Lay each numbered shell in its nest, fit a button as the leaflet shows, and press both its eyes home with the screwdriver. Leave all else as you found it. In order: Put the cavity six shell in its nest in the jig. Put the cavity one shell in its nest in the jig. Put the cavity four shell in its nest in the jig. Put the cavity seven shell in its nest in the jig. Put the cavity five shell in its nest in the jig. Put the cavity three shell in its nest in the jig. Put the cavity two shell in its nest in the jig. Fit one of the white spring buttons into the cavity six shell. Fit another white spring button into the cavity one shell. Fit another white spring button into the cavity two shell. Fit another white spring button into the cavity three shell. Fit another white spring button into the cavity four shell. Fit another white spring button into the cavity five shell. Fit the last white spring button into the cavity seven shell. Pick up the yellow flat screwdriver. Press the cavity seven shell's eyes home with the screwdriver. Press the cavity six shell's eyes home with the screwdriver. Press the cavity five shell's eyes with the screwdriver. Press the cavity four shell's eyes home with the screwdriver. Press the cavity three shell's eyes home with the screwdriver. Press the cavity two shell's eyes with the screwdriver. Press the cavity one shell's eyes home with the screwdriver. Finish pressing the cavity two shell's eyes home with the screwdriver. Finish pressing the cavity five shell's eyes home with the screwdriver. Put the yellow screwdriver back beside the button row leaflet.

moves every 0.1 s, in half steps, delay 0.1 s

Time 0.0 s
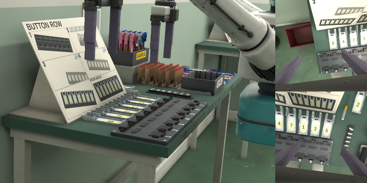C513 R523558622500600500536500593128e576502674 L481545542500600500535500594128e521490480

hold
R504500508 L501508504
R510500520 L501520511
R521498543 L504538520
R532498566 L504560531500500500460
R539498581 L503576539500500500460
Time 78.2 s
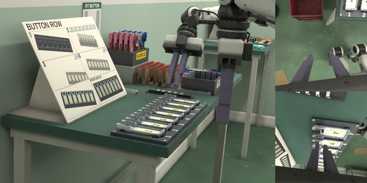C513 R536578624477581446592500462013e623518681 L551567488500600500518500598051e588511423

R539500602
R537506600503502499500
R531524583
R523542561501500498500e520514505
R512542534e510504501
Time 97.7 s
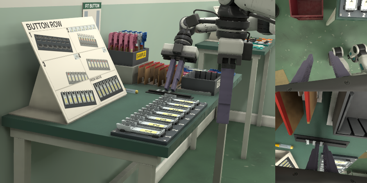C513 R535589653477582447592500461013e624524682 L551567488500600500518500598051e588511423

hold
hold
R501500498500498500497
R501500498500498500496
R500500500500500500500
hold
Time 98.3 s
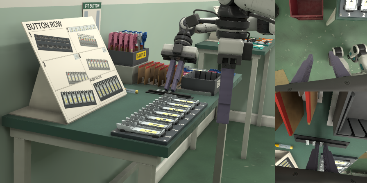C513 R535589653478582447592500461009e624524682 L551567488500600500518500598051e588511423

R500500500500500500497
hold
hold
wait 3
R500488500
R499472496
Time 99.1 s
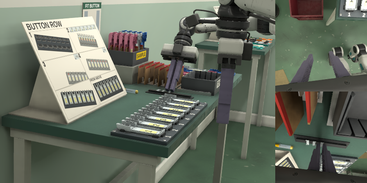C513 R535589653478582447592500461007e624524682 L551567488500600500518500598051e588511423

R495454477
R489448454e496474494
R482464424
R478486404500498500500
R477498395
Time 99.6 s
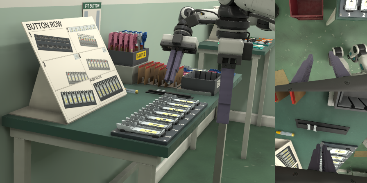C513 R532579641478582447592500461007e621519680 L551567488500600500518500598051e588511423

R477500395
R477500395e455480478
R477500395500498500500e450476472
R477498395e446478466
R475500394e447484465
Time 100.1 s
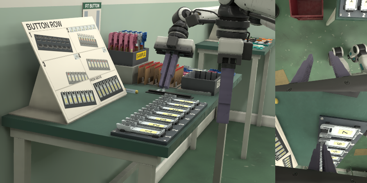C513 R525579611479582447593500463007e607514673 L551567488500600500518500598051e588511423

R475500394497498501500e444484459
R478500397e444480453
R480506406
R481514419
R488520449
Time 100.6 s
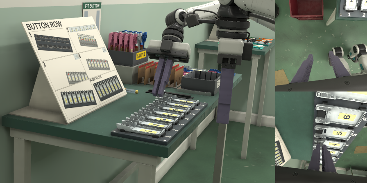C513 R519580584480582447593500464007e592510661 L551567488500600500518500598051e588511423

R495522479
R499514496
hold
hold
hold
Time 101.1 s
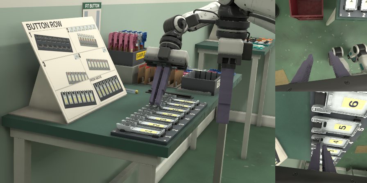C513 R518584579479582446593500464007e590511659 L551567488500600500518500598051e588511423

R500506500
R498512499
R501516498
R500514500
R500510500
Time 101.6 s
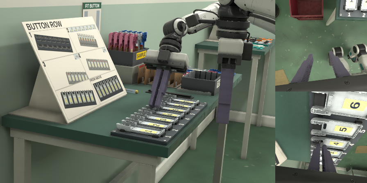C513 R518587579479582446593500464007e590512659 L551567488500600500518500598051e588511423

R500506500
R500504500
hold
hold
hold
R500500500500500500506
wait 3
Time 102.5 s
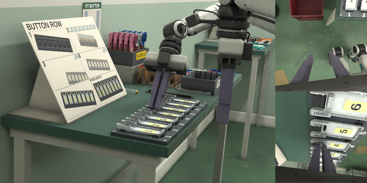C513 R518588579479582446593500464007e590513659 L551567488500600500518500598051e588511423

hold
hold
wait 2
R500488500
R501474504502496501500
R506462525508486503500
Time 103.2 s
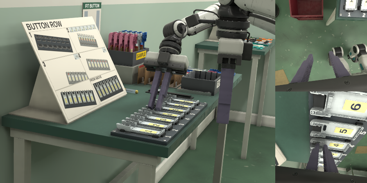C513 R518586579479582446593500464013e590512659 L551567488500600500518500598051e588511423

R510458550511472504500
R515472573516458508500
R518494589520450509500e512502513
R520502596523446508500
R519500598525446509520
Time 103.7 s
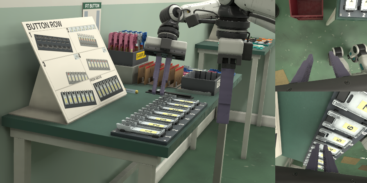C513 R522579597491588454600509499013e594512663 L551567488500600500518500598051e588511423

R518502600525446509500
R518502600525446509500
R518502600525446509500e512496508
R518502601524446510500e514492509
R516502601525444509500e516494510
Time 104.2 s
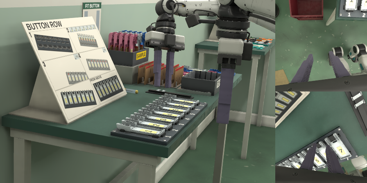C513 R527579624502596473586513550033e598512666 L551567488500600500518500598051e588511423

R514500600523444508500e517498512
R514500600523446508500e522500516
R515506598525448509500e528500518
R510524580521456507500e524506517
R507540560515468505500e518516517
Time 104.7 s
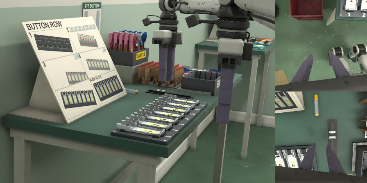C513 R531580651502600495549504587033e604512671 L551567488500600500518500598051e588511423

R503540533508482503500e511512510
R501528511
R500514500
R500506500502500501500
hold
